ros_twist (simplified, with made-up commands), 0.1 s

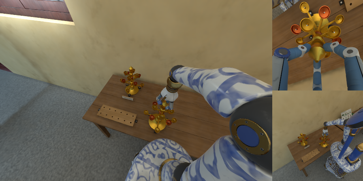R 377 163 299, 0 0 -100, 76 65 0, 31, tips 0 -25 146, 21 9 145, -20 10 144. Base. Camera 8 185 828, 57 28 -77, 44 -90 0

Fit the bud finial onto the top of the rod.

twist: {linear: {x: 0.001, y: -0.007, z: 0.000}, angular: {x: 0.01, y: 0.00, z: -2.19}}
gripper: {position: 0.016}
thumb: {thumb_x: 0.000, thumb_y: 0.012, thumb_z: -0.004}
index: {index_x: 0.000, index_y: 0.000, index_z: 0.000}
middle: {middle_x: 0.000, middle_y: 0.000, middle_z: 0.000}
cmd_vel: {linear: {x: 0.000, y: 0.000}, angular: {z: 0.00}}
